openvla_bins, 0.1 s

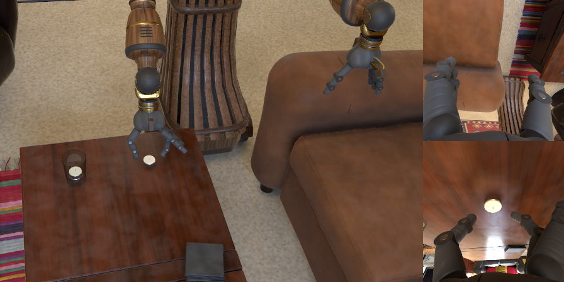R -188 36 1655, -3 90 44, 97 -7 22, 64, tips 0 -41 145, 23 103 129, 0 40 147, -23 103 129. L 395 -151 1529, -11 70 71, -96 12 -26, 126, tips 0 76 145, 23 -74 147, 0 -74 147, -23 -74 147. Camera 1267, 11 -70 -71

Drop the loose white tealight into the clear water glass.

128 129 128 128 128 128 129 128 128 128 128 128 128 128 128 128 128 128 128 128 128 128 128 128 128 255 128 128 128 128 128 128 128 128 128 128 128 128
